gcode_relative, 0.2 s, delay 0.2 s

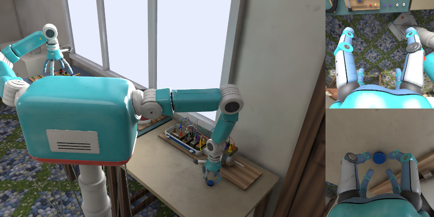R 110 -577 43, 0 1 -100, 74 -67 0, 50, tips 0 -32 123, 31 0 123, 0 31 123, -31 0 123. L 406 259 474, 1 0 -100, 0 -100 0, 126, tips 0 73 123, 73 0 123, 0 -73 123, -73 0 123. Base. Camera -930 -368 1046, 86 4 -50, 5 -100 2

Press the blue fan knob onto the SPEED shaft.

T1 G91 G1 X-0.8 Y-0.4 Z-12.2 A0.0 B0.0 C0.0 S49.4
